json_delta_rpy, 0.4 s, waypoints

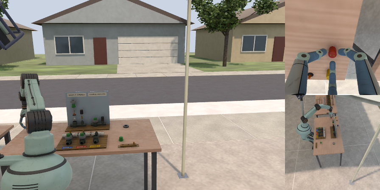R 529 306 45, 0 0 -100, 46 89 0, 37, tips 0 -26 147, 23 13 147, -23 13 147. Base. Camera -1206 -464 685, 97 -8 -23, -9 -100 -1

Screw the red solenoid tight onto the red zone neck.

{"arm": {"position": {"x": -0.6, "y": 0.6, "z": -14.5}, "thumb": {"thumb_x": 0.0, "thumb_y": -0.3, "thumb_z": 0.2}, "index": {"index_x": 0.1, "index_y": 0.1, "index_z": 0.0}, "middle": {"middle_x": -0.4, "middle_y": 0.3, "middle_z": 0.1}}, "base": {"forward": -0.1, "left": 0.0, "turn_left": 0.0}}
